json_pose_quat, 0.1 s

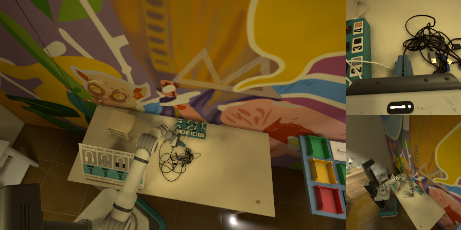R 695 41 768, 27 -69 -67, -93 -37 0, 2. Base. Camera 173 -166 2194, 41 26 -87, 62 -78 6
{"arm": {"position": [0.695, 0.041, 0.768], "rotation": [0.228, 0.757, -0.514, 0.333], "gripper": 0.002}, "base": [0.000, 0.000, 0.000]}

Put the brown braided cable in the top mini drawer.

{"arm": {"position": [0.711, 0.027, 0.803], "rotation": [0.229, 0.760, -0.497, 0.351], "gripper": 0.000}}
